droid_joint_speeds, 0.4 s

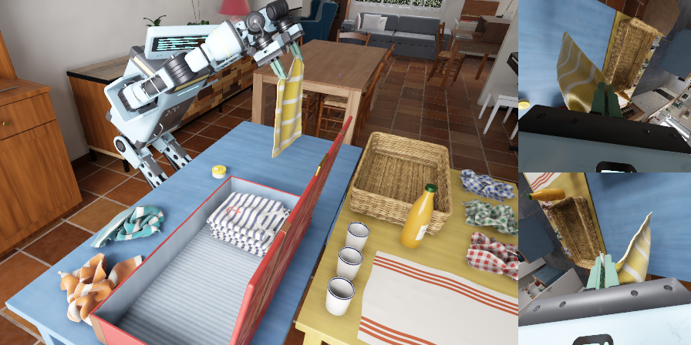R joints 154 9 -81 47 84 -91 -52, 695 -96 399, 57 7 -82, -82 1 -57, 4. L joints 156 4 -76 39 80 -93 -55, 694 90 428, 58 -7 -81, 82 2 58, 3. Torso joints 288. Base. Camera 1126 -1226 740, -34 77 -54, 90 43 4

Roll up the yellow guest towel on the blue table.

[-0.12, -0.06, -0.02, -0.12, -0.08, 0.13, -0.05, 1.00, -0.11, -0.05, -0.01, -0.14, -0.06, 0.13, -0.09, 1.00, 0.000, 0.000, 0.000, 0.000]
